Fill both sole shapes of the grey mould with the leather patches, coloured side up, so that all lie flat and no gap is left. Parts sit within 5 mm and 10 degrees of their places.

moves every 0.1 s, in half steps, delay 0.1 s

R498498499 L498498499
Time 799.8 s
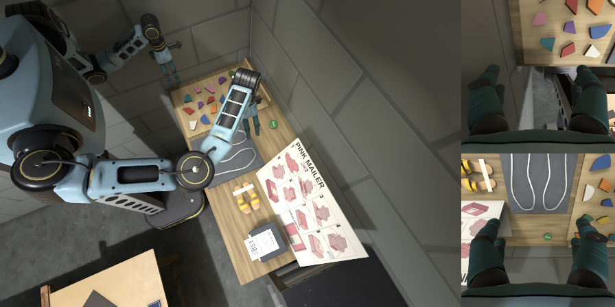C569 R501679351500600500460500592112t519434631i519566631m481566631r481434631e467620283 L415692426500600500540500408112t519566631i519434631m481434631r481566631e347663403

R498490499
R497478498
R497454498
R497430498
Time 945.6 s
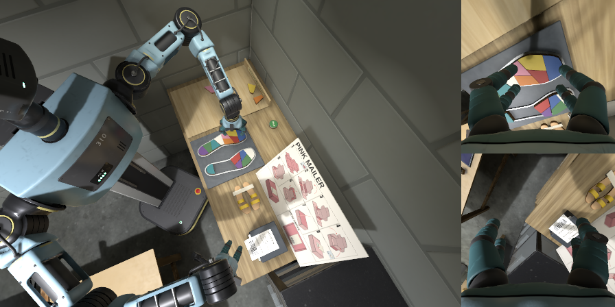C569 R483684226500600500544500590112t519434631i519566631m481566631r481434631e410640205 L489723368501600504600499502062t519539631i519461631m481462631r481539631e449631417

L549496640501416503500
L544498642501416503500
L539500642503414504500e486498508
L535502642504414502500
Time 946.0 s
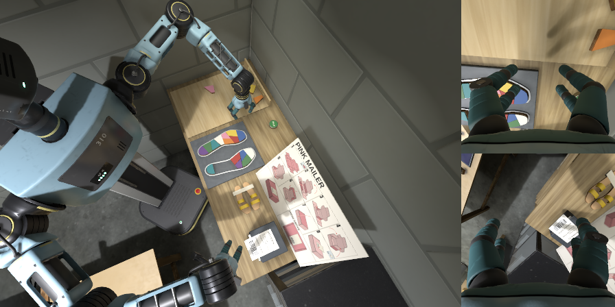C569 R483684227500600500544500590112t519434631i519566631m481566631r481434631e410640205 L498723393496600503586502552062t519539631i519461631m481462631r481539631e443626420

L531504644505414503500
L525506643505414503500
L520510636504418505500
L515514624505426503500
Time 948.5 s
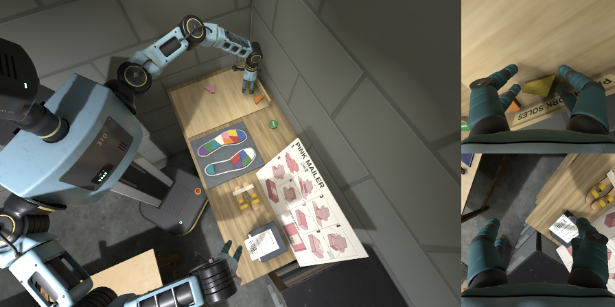C569 R483684227500600500544500590112t519434631i519566631m481566631r481434631e410641205 L506734436489599501512500599058t519537631i519463631m481463631r481537631e451636415

L496508498t500495500i500505500m500505500r500495500
L496502498t500495500i500505500m500505500r500495500
Lt500499500i500502500m500501500r500499500
Lt500498499i500504499m500505499r500495499
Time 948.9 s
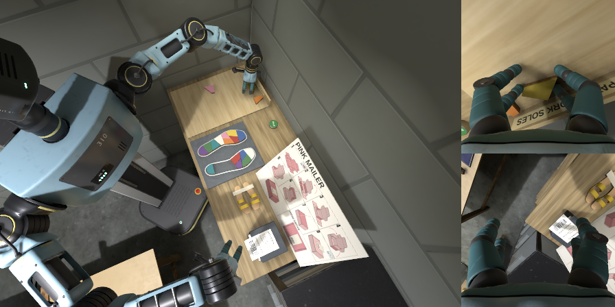C569 R483684227500600500544500590112t519434631i519566631m481566631r481434631e410641205 L506736436489599501512500599047t519531631i519468631m481467631r481533631e452637414

hold
L498496499t500497500i500505499m500506499r500493499
L496480498
L493462492501506498500
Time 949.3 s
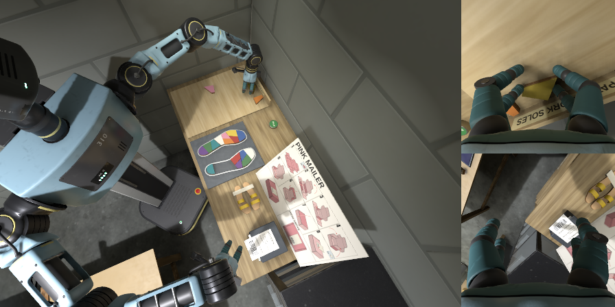C569 R483684227500600500544500590112t519434631i519566631m481566631r481434631e410641205 L506736436489599501512500599041t519529630i519472630m481468631r481532631e452637414

L481448460499528497500
L468446421496554495500
L457456390493576496500t500501500i500498500m500504500r500496500
L452468374493588496500
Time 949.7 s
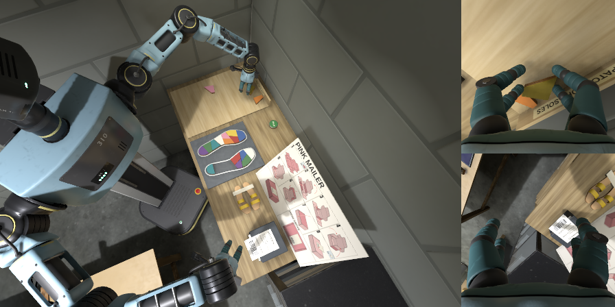C569 R483684227500600500544500590112t519434631i519566631m481566631r481434631e410641205 L503728427492600502532500595039t519528631i519473630m481468631r481532631e446630419

L453478368495592497500i500498501m500505501r500495501e464478517
L454484363496592495500r500494500
L456490363496592495500m500506500r500493500
L454492362497592496500m500507499
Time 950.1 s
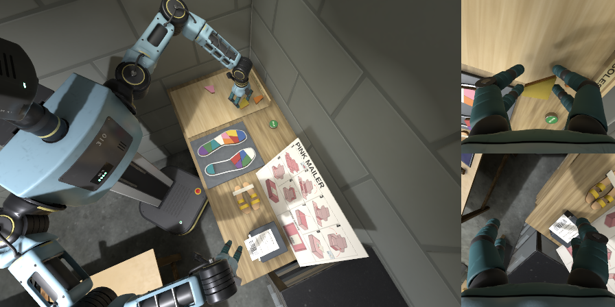C569 R483684226500600500544500590112t519434631i519566631m481566631r481434631e410640205 L495724404496600504577501563042t519529631i519471631m481468632r481532632e439624422

L457494361496592498500r500493499
L458496359499592497500m500508499r500492499
L459498362499590497500m500508499
L460500360501590498500m500509499r500491499
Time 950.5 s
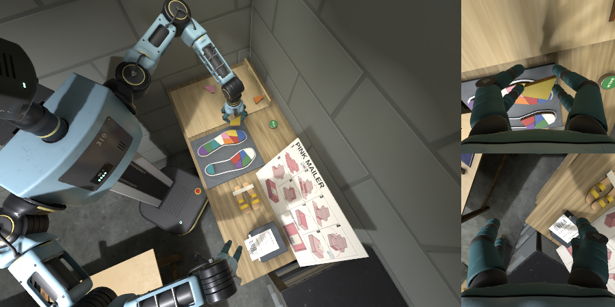C569 R483684227500600500544500590112t519434631i519566631m481566631r481434631e410640205 L488724380500600504599499512042t519529631i519471631m481468632r481532632e441625421

L460500360501588498500m500509498r500491498
L460502360504586497500m500510498r500490498
L460504360504584497500
L460508360504584497500m500511498r500489498e579564427
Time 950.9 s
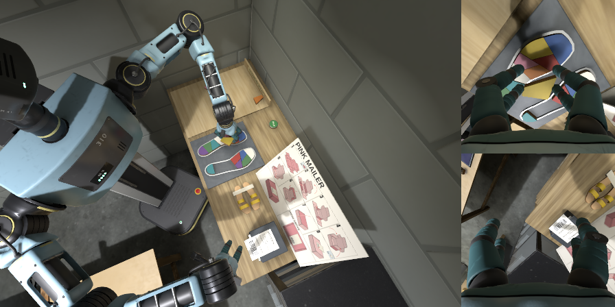C569 R483684227500600500544500590112t519434631i519566631m481566631r481434631e410640205 L482724355504600505591498458042t519529631i519471631m481468632r481532632e451633416

L462510365504580497500e577560417
L464514378504572497500m500512497r500488497
L471522407504556497500
L478526436503538499500
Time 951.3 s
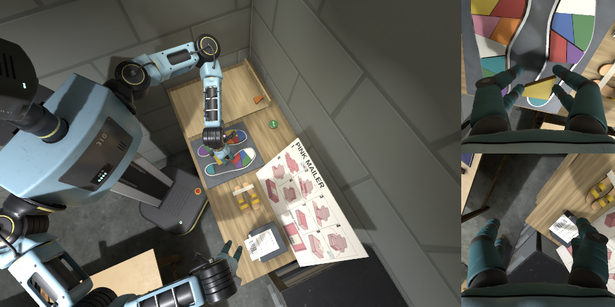C569 R483684226500600500544500590112t519434631i519566631m481566631r481434631e410640205 L476726332508600505561499421042t519529631i519471631m481469631r481531631e464644402

L487524466503520499500m500513497r500487497
L492516486
L496508498m500514497r500486497
hold
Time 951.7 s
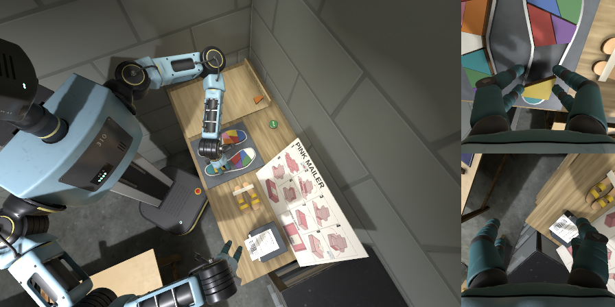C569 R483684226500600500544500590112t519434631i519566631m481566631r481434631e410640205 L474730325509599506551501414042t519529631i519471631m481469631r481531631e468649394

Lr500485497
Lm500515497
L498500499
Lm500516497r500484497
hold
Lr500483497
Lm500517497
Lr500483496
L499500502r500482496
Lm500518496
hold
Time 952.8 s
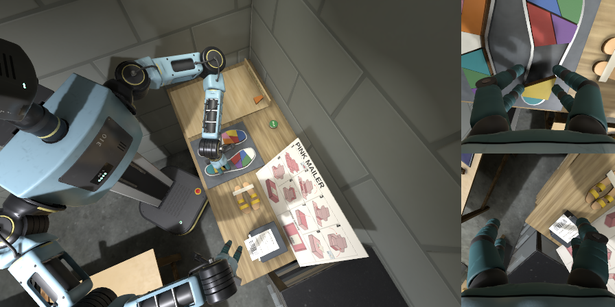C569 R483684226500600500544500590112t519434631i519566631m481566631r481434631e410640205 L474731326509599506551500414042t519529631i519471631m481469631r481531631e468649394

Lm500519496r500481496
hold
Lm500519495r500481495
L498500499498502499500m500520495r500480495
L498502499498506499500
L498508499500508500500
L498512499m500521495r500479495
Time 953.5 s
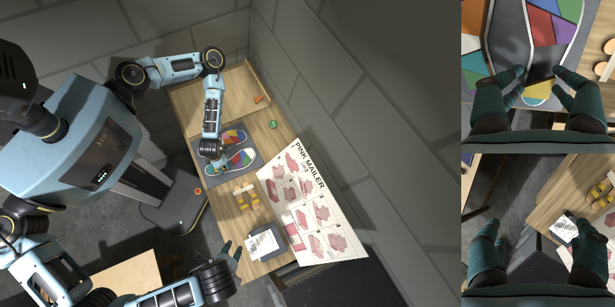C569 R483684226500600500544500590112t519434631i519566631m481566631r481434631e410640205 L474731326509599505550500413042t519529631i519471631m481469631r481531631e468649394

L495514497
L492510498r500479494
L490510497m500522494r500478494
L492510498
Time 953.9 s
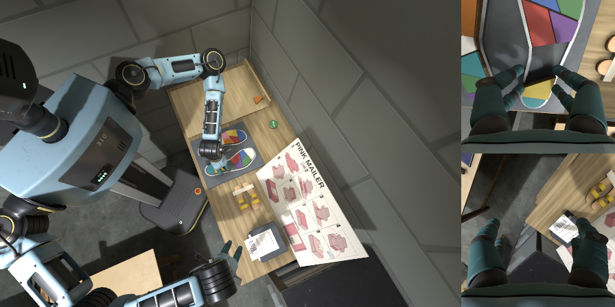C569 R483684226500600500544500590112t519434631i519566631m481566631r481434631e410640205 L474733325509599505548500412042t519529631i519471631m481469631r481531631e468650393

L496508500t500509501i500491500m500513497r500487497
L497504501m500511497r500489497
Lt500507500m500510497r500490497
Lm500509497r500491497
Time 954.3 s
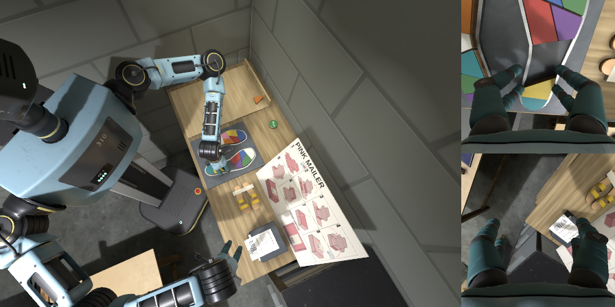C569 R483684226500600500544500590112t519434631i519566631m481566631r481434631e410640205 L473735325509599505548500412053t519535632i519466631m481469631r481531631e468651393

Lm500508498r500492498
Lt500501500m500507498r500493498
Lm500505499r500494499
Lm500504499r500496499
Lm500503500r500497500
Lm500502500r500498500
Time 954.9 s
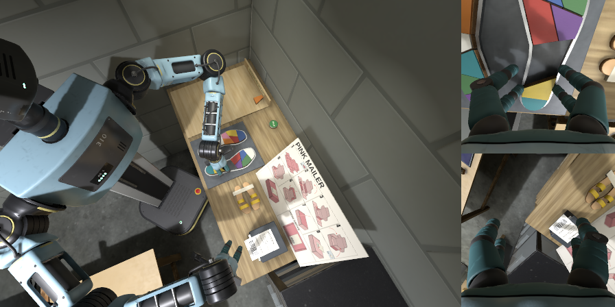C569 R483684226500600500544500590112t519434631i519566631m481566631r481434631e410640205 L473735325509599505548500412059t519538631i519463631m481468630r481532630e468651393

Lm500501500r500499500
Lm500501500r500499500
Lm500499500r500501500
Lm500498501r500502501
Lm500497501r500502501
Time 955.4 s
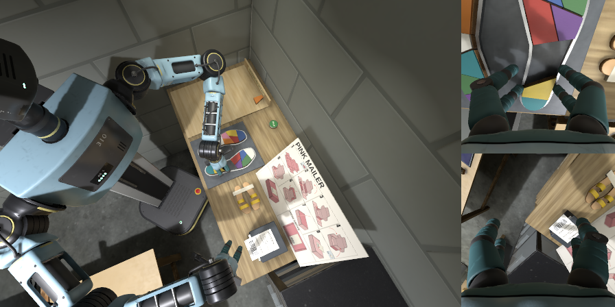C569 R483684226500600500544500590112t519434631i519566631m481566631r481434631e410640205 L473735325509599505548500412059t519538631i519463631m481467630r481533630e468651393

Lm500496501r500503501
Lr500503500
Lm500497500r500503500
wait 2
L499480502
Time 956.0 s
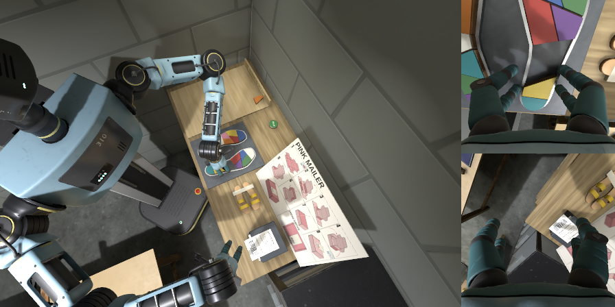C569 R483684226500600500544500590112t519434631i519566631m481566631r481434631e410640205 L473735325509599505548500412059t519538631i519463631m481462631r481537631e468651393

L501460510497494501500
L509450546496470503500
L518454589493442505500t500499500i500501500m500501500r500499500
L522464623491418509500t500496499i500506499m500506499r500494499
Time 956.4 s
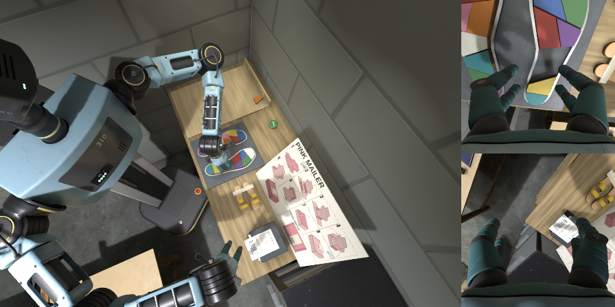C569 R483684226500600500544500590112t519434631i519566631m481566631r481434631e410640205 L474729330508600504556499417060t519538631i519463631m481462631r481538631e467648397

L519474640492406511500t500500499i500501500m500501500r500499500
L512482645493400512500t500499500
L506486644495398513500
L498490642500396513500m500499500
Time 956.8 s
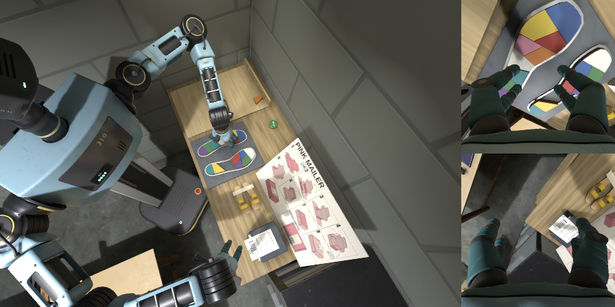C569 R483684227500600500544500590112t519434631i519566631m481566631r481434631e410640205 L477724354499600501592501462056t519537631i519465631m481464631r481536631e453635414

L492492641501396514500
L484494639503396515500e425450530
L476494637506394519500
L468496635507394520500
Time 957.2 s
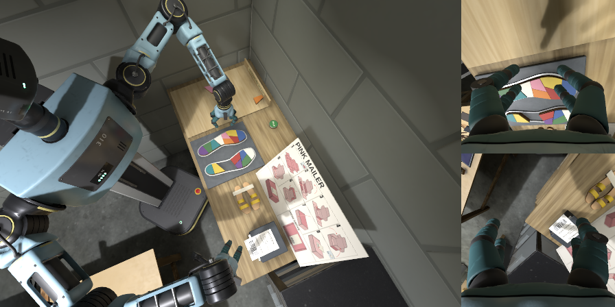C569 R483684226500600500544500590112t519434631i519566631m481566631r481434631e410640205 L476723379491600498596510525056t519536631i519464631m481463631r481536631e438623422

L462496634510394519500
L456498631514394521500
L451498628515394522500
L446502625520394522500e471486503
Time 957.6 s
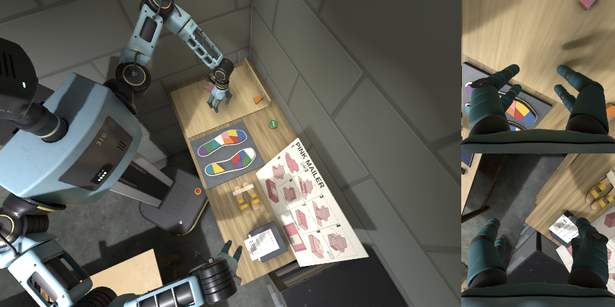C569 R483684227500600500544500590112t519434631i519566631m481566631r481434631e410640205 L469723403481598494558517580056t519536631i519464631m481463631r481536631e428616424

L442504623522398523500
L440508615522404523500
L442510603523412521500
L452518581520430518500
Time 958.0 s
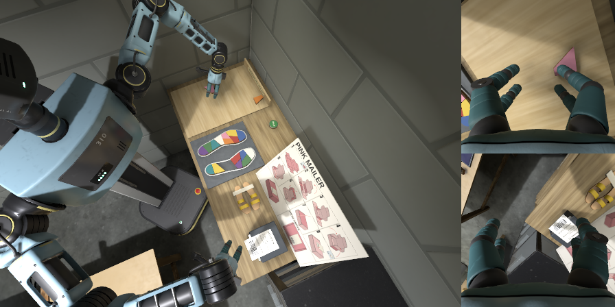C569 R483684227500600500544500590112t519434631i519566631m481566631r481434631e410640205 L459724425472595490498510600056t519536631i519464631m481463631r481536631e424614425

L464522558516452513500
L480522532510474507500
L491516513
hold
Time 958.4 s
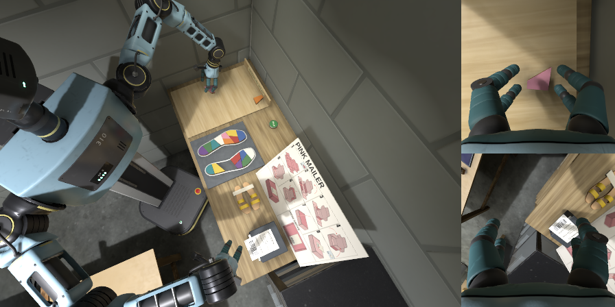C569 R483684227500600500544500590112t519434631i519566631m481566631r481434631e410640205 L453728435468594489469500595056t519536631i519464631m481463631r481536631e426616425

hold
hold
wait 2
L498508499
L498518499
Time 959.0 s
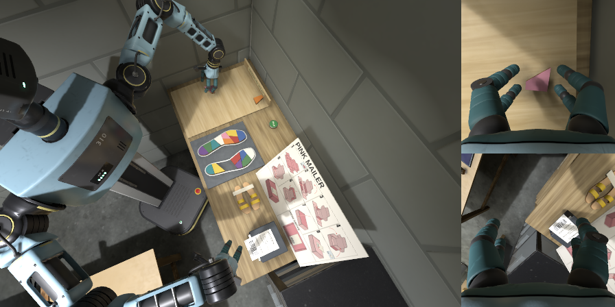C569 R483684227500600500544500590112t519434631i519566631m481566631r481434631e410640205 L453729435467594490469500595056t519536631i519464631m481463631r481536631e426616425

L498528499
L498530499t500495500i500505500m500506500r500495500
L498526499m500510500
L496518498t500495500i500505500m500505500r500495500
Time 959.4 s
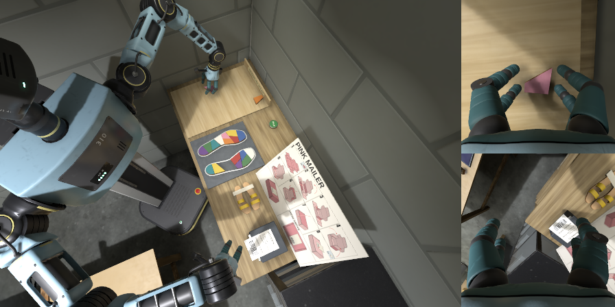C569 R483684227500600500544500590112t519434631i519566631m481566631r481434631e410640205 L454733435467594490469500595055t519535631i519464631m481464631r481536631e429619425

Lt500495500i500505500m500505500r500495500
Lt500495500i500505500m500504500r500495500
Lt500499499i500503499m500503499r500497499
Lt500499499i500504499m500506499r500495499
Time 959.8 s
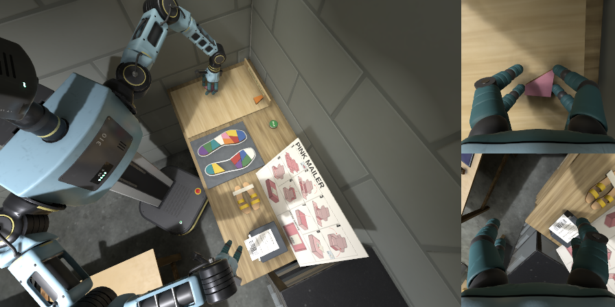C569 R483684227500600500544500590112t519434631i519566631m481566631r481434631e410640205 L454735435468594490469500595042t519529631i519470631m481470631r481531631e431620424

hold
L498496499t500499500
L498480499m500505499
L499462490
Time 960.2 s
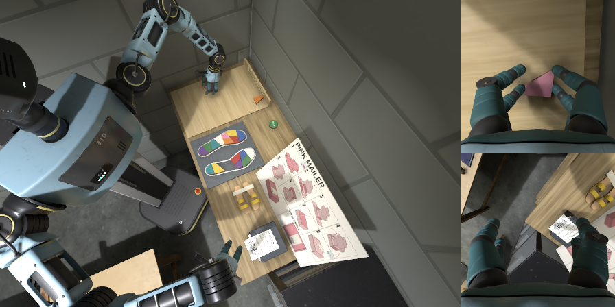C569 R483684227500600500544500590112t519434631i519566631m481566631r481434631e410640205 L454735435467594490469500595038t519528630i519474630m481471631r481531631e431620424

L505450453
L513446409
L521454373
L525466354
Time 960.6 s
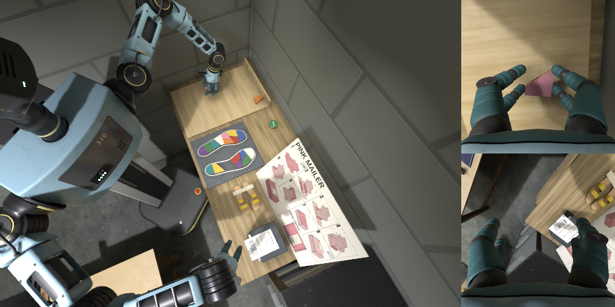C569 R483684227500600500544500590112t519434631i519566631m481566631r481434631e410640205 L455727425468594490469499595038t519528630i519474630m481471631r481531631e426615424

L527478346497498501500e517506498
L528486344e528524499
L527490342
L527492342
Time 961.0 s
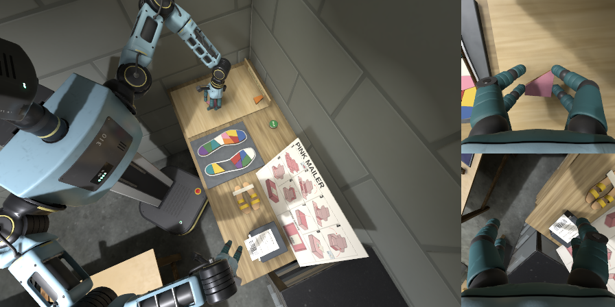C569 R483684227500600500544500590112t519434631i519566631m481566631r481434631e410640205 L460723398467594490468499595038t519528630i519474630m481471631r481531631e428615424

L527494342
L527496342
L527498342
L526500343
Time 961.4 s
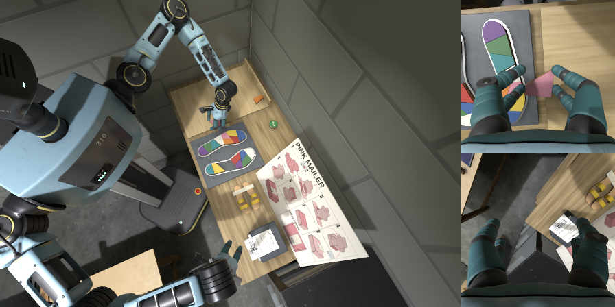C569 R483684227500600500544500590112t519434631i519566631m481566631r481434631e410640205 L466722370467594490468499595038t519528630i519474630m481471631r481531631e440623422

L526504343498498499500
L527506346
L524510351
L521516366e575560413
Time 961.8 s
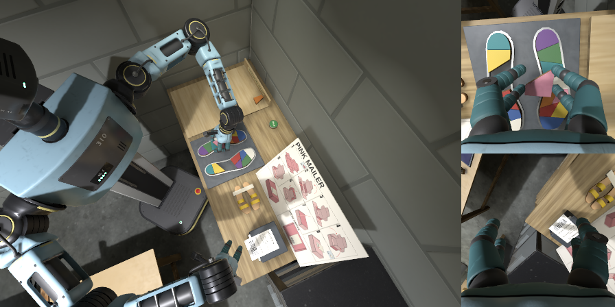C569 R483684227500600500544500590112t519434631i519566631m481566631r481434631e410640205 L471723343467594490468499595038t519528630i519474630m481471631r481531631e455637412

L516524395
L511528429
L505526462
L501518485
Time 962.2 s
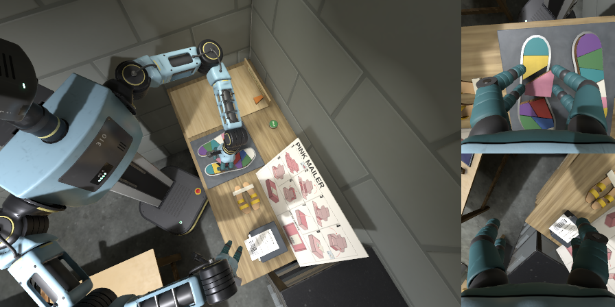C569 R483684226500600500544500590112t519434631i519566631m481566631r481434631e410640205 L474728325467594489468499595037t519528630i519474630m481471631r481531631e466646398

hold
L497502501
L497500501
hold
hold
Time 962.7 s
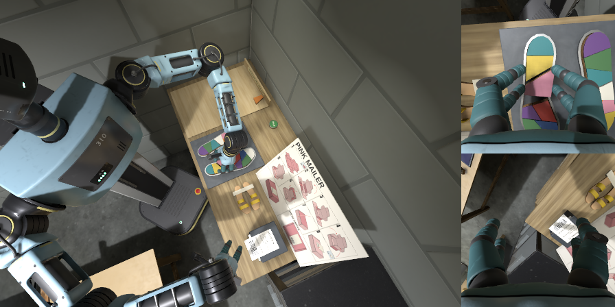C569 R483684226500600500544500590112t519434631i519566631m481566631r481434631e410640205 L474730324467594489468500595037t519528630i519474630m481471631r481531631e467648396

L498504499500502500500
L496508498500506500500
L496512498
L496514498
L496512498
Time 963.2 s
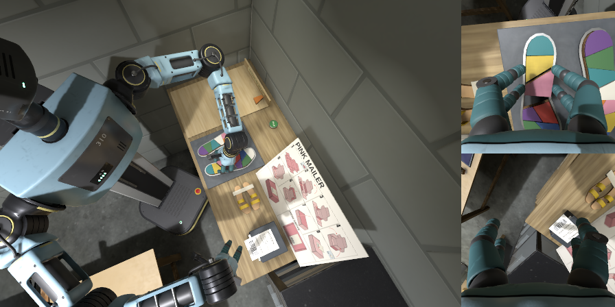C569 R483684226500600500544500590112t519434631i519566631m481566631r481434631e410640205 L474731324467594490470500595037t519528630i519474630m481471631r481531631e467649396

L495510497
L495508497
L496506498
Lt500502500i500498500m500502499r500497499
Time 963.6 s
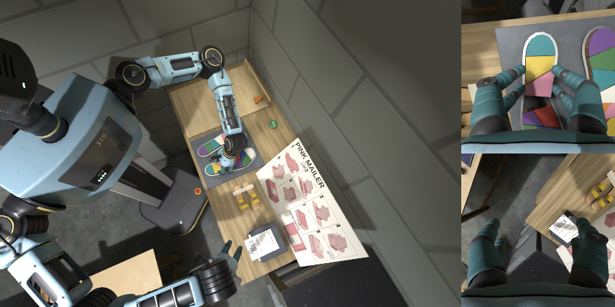C569 R483684226500600500544500590112t519434631i519566631m481566631r481434631e410640205 L474733324467594490470500595037t519528630i519474630m481471631r481531631e468650395

Lt500505501i500494501m500497500r500501500
Lt500508501i500491501m500494500r500504500
Lm500494500r500505500
Lr500504500
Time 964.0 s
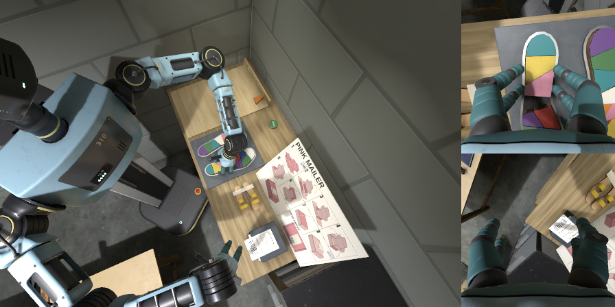C569 R483684226500600500544500590112t519434631i519566631m481566631r481434631e410640205 L474734324467594490470500595046t519532631i519470631m481469631r481532631e468650395

Li500497500r500502500
Lm500499500
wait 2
L497480501
L502460508501500498500
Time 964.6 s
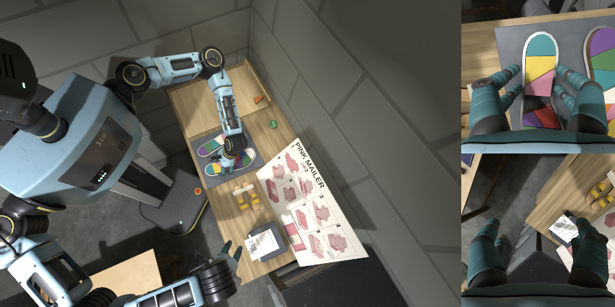C569 R483684226500600500544500590112t519434631i519566631m481566631r481434631e410640205 L474734324467594490470500595055t519535631i519465631m481464631r481535631e468650395

L519448544502496496500
L536448588504492493500t500495500i500505500m500505500r500495500
L552458622505490491500
L559470639505490491500t500495500i500505500m500505500r500495500
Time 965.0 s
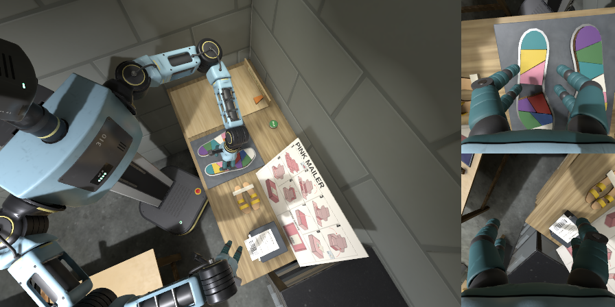C569 R483684226500600500544500590112t519434631i519566631m481566631r481434631e410640205 L477726330469595490468500595054t519535631i519465631m481465631r481535631e465645401

L564482646507488492500t500495500i500505500m500505500r500495500
L566490647507488490500t500498500m500503500r500497500
L564494646507488490500t500496499i500506499m500506499r500494499
L564496646506488489500i500503499m500503499r500497499
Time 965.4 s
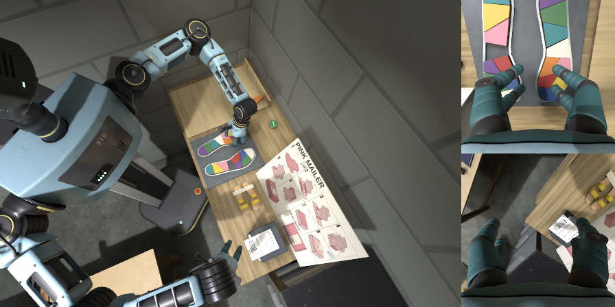C569 R483684227500600500544500590112t519434631i519566631m481566631r481434631e410640205 L488722356475596491461499592042t519529631i519471631m481471631r481529631e456636412

L563500648507486488500t500499500i500501500m500501500r500499500
L565502649507486488500
L563506648507488488500
L564510646506488489500
